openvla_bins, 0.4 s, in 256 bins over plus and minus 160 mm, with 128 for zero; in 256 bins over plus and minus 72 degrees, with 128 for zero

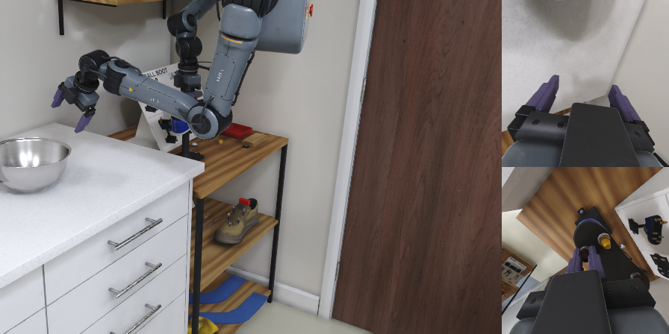R -218 -202 2023, -7 93 37, -56 -34 75, 15. L -535 -150 1736, -53 62 57, -69 -71 13, 94. Base. Camera 787, 7 -93 -37

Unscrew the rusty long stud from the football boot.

128 128 128 132 67 103 1 128 128 128 128 128 128 255 128 128 128
